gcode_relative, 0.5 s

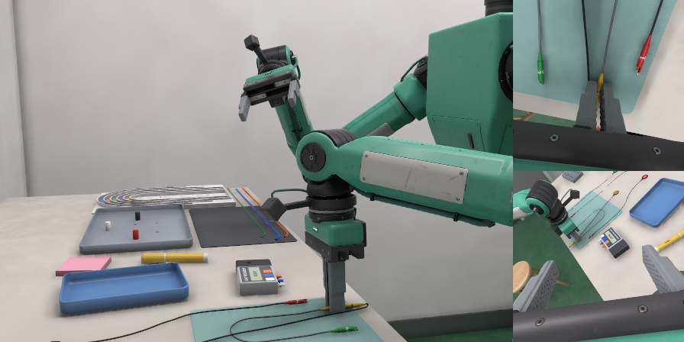R 541 15 277, 16 86 -48, 90 -32 -28, 96. L 472 374 13, -4 7 -100, 16 -98 -7, 5. Camera 616 1059 306, -5 -99 -15, -100 5 -1

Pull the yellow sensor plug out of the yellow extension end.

T1 G91 G1 X-24.4 Y105.8 Z-52.6 A-1.7 B15.8 C-8.8 S75.0
T2 G91 G1 X3.2 Y1.3 Z13.2 A-3.4 B-0.2 C-0.6 S0.2
